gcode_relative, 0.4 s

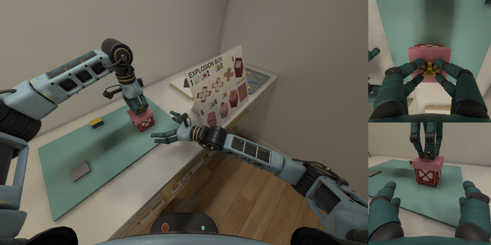R 467 83 872, 43 87 -23, 90 -45 0, 112, tips 19 -70 129, 19 71 129, -19 70 129, -19 -70 128. L 524 199 921, 0 1 -100, 72 70 1, 18, tips 18 17 130, 19 -17 130, -19 -20 131, -19 20 131. Base. Camera 132 0 1281, 66 0 -75, 0 -100 0

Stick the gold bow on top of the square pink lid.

T2 G91 G1 X-0.6 Y0.4 Z-3.5 A0.0 B0.0 C0.0 S16.2
